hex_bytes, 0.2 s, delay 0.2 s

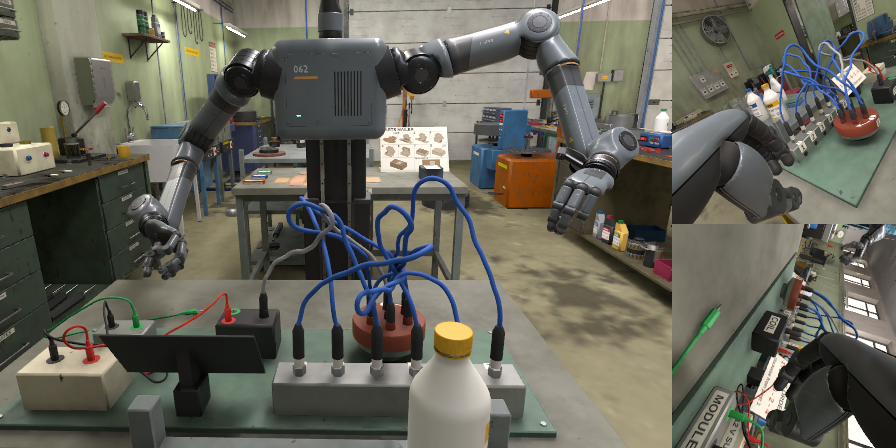R -384 354 879, -11 38 -92, 99 -7 -15, 21, tips 17 28 124, 25 66 124, 6 66 124, -13 40 67. L 428 250 832, -40 90 -14, 51 35 79, 24, tips 16 -27 124, 25 -67 125, 6 -67 125, -13 -41 66. Base. Camera 473, 0 28 96, 100 1 0

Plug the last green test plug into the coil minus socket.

88384C7CB90092F905C72800800800800800800800800800800800800800800800800800800C0F800800800800800800800800800800800800800800800
